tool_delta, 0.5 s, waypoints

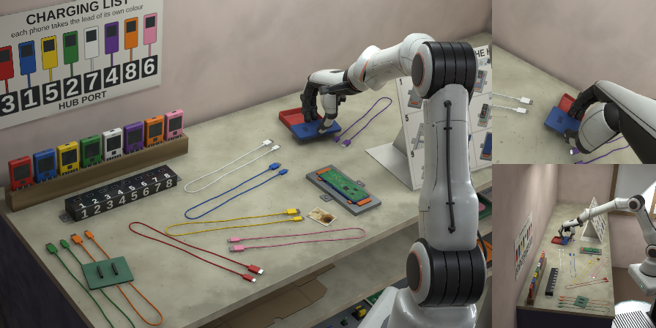R 272 1091 1797, -6 99 11, -42 -13 90, 31, tips 21 41 175, 33 91 177, 9 96 177, -14 61 80, -31 59 73. Camera 1139, 5 57 82, 100 -8 0

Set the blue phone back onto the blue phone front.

R500494527502500500485t502511497i500499500m499494498r500500499l501500500
